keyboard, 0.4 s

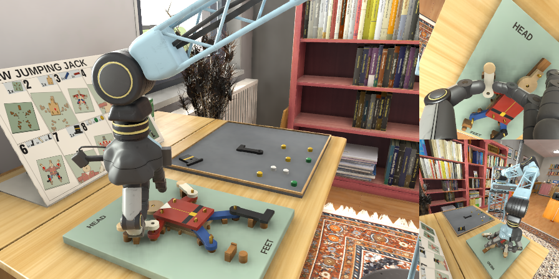R -135 365 531, 0 100 0, -4 0 100, 12, tips 0 -20 158, 30 118 163, 0 16 160, -30 121 160. Base. Camera 421, 0 35 94, 100 1 0

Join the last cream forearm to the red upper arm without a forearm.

> f11 x3
